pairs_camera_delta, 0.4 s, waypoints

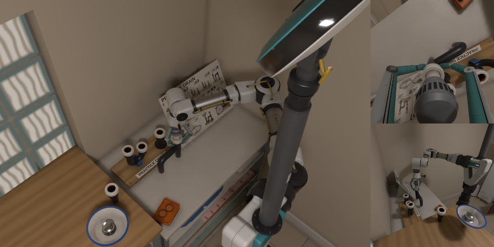R -39 84 1708, 0 63 77, -97 -18 15, 38, tips 0 -24 197, 22 14 198, -22 14 198. Base. Camera 1522, 0 -64 -77

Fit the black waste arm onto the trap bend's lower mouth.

position x=-5 y=-35 z=-35 rotation rx=+0.0 ry=+0.0 rz=+0.0 grip=-15 thumb thumb_x=+0 thumb_y=+29 thumb_z=-10 index index_x=-39 index_y=-26 index_z=-20 middle middle_x=+40 middle_y=-23 middle_z=-19 | base forward=+0 left=+0 turn_left=+0.0
